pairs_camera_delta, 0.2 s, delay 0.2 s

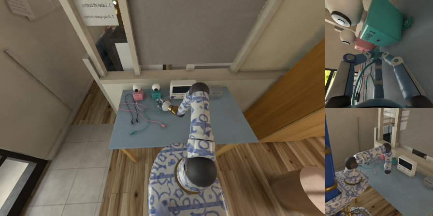R -43 -58 984, -73 -38 57, 16 72 67, 3, tips 0 -19 146, 5 1 148, -5 1 148. Base. Camera 786, 0 -60 -80

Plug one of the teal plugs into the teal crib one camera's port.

position x=-1 y=-3 z=+0 rotation rx=+0.3 ry=+0.4 rz=+0.0 grip=+19 thumb thumb_x=+0 thumb_y=+20 thumb_z=-10 index index_x=-29 index_y=-15 index_z=-24 middle middle_x=+29 middle_y=-15 middle_z=-24 | base forward=+0 left=+0 turn_left=+0.0
